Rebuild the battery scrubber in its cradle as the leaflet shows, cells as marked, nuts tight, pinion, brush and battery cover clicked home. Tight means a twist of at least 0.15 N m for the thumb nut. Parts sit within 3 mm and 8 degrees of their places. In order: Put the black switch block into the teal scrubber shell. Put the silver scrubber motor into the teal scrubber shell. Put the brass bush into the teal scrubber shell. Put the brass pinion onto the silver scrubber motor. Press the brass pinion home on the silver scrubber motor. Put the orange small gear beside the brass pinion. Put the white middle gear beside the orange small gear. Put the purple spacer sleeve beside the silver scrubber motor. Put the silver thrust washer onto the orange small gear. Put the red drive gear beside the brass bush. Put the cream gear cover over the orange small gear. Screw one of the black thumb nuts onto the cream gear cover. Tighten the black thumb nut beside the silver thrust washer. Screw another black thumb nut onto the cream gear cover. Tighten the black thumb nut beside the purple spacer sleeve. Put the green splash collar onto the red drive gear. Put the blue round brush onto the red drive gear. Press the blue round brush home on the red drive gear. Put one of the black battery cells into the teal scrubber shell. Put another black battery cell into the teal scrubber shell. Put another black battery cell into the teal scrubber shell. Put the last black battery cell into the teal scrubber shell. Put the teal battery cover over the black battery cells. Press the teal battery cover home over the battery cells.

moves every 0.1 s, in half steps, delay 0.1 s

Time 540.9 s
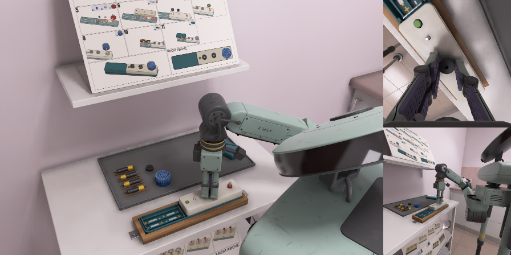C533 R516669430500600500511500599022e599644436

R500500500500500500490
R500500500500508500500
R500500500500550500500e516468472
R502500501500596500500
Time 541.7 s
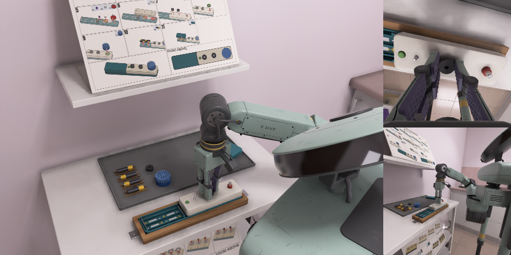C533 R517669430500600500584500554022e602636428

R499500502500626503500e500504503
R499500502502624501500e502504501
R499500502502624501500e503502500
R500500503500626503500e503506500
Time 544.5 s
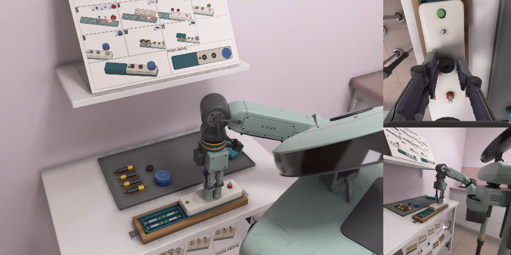C533 R517669430500600500464500593028e603634427

R498500499500472500500
R498500499500426500500e492524522
R499500502500390500500e489530528
R500500500500378500500e494516513
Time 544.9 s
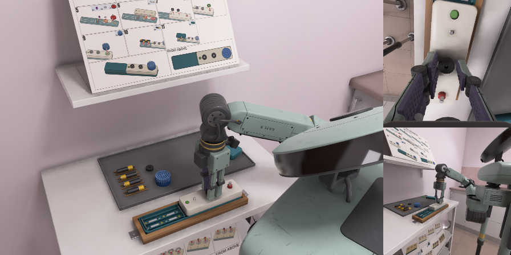C533 R516669430500600500435500576028e602637430

R500500500500376500500e496508507
R500500500500374500500e500496497
R500498500500376500500e499500502
R500500500500376500500e501498498
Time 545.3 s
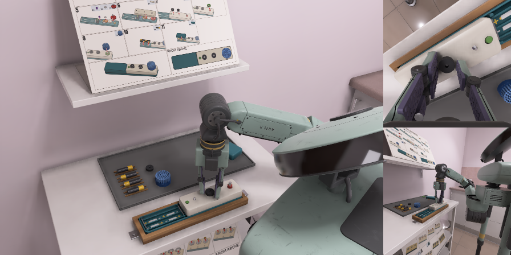C533 R516669430500600500400500498028e601639432

R498500499500374500500e499502502
R500500500500374500500e501498498
R501500498500374500500e500504503
R501500498500374500500e501498498
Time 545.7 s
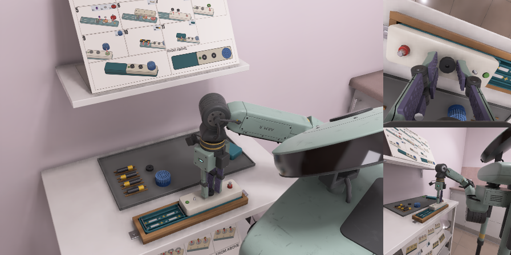C533 R516669430500600500439500421028e601639432

R500500500500374500500e500502500
R500500500500374500500e501498498
R500500500500374500500e500504503
R500500500500376500500e501498498
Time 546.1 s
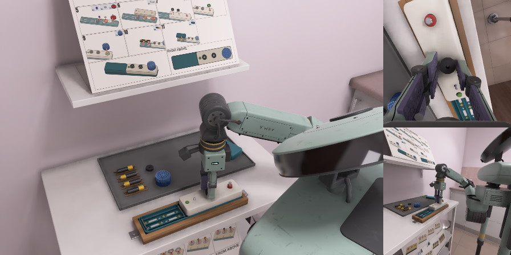C533 R516669430500600500524500403028e601639432

R500500500500374500500e499502502
R502500501500374500500e501498498
R502500501500376500500e502504501
R500500500500374500500e501500498
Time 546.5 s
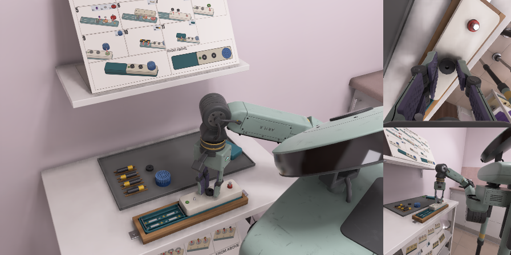C533 R517669430500600500590500456028e601640432

R500500500500372500500e499502502
R500500500500374500500e501498498
R499500502500376500500e499500502
R499500502500374500500e501498498
